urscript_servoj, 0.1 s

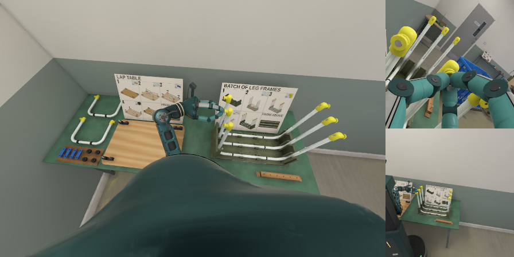R joints -9 13 118 -79 -85 130, 396 -188 348, -33 -94 3, -93 33 17, 3, tips 0 -9 152, 8 5 152, -9 5 152. Torso joints 601. Base. Camera 95 -13 779, 48 -10 -87, -20 -98 0
servoj([-0.1599, 0.2189, 2.0543, -1.3823, -1.4815, 2.2695])
rq_move(250)
set_thumb([0.000, -0.009, 0.152])
set_index([0.008, 0.005, 0.152])
set_middle([-0.009, 0.005, 0.152])
set_torso([0.601])
set_base([0.000, 0.000, 0.0000])

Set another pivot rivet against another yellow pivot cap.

servoj([-0.1589, 0.2186, 2.0548, -1.3814, -1.4806, 2.2692])
rq_move(234)
set_thumb([0.000, -0.015, 0.152])
set_index([0.014, 0.008, 0.152])
set_middle([-0.014, 0.008, 0.152])
set_base([0.000, 0.000, 0.0006])
